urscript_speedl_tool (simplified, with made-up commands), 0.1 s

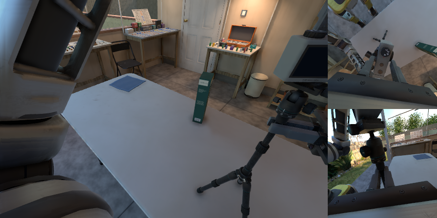R 239 213 219, -93 4 38, 38 0 93, 12. L 241 38 219, -1 100 0, 2 0 100, 45. Base. Camera 624, 0 61 79, 100 0 0

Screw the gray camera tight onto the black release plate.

right: speedl(in_tool([0.000, 0.000, 0.000, 0.00, 0.00, 0.00]), a=5)
right: rq_move(233)
left: speedl(in_tool([0.000, 0.005, 0.000, 0.00, 0.00, 0.00]), a=5)
left: rq_move(190)
set_base([0.000, 0.000, 0.00])
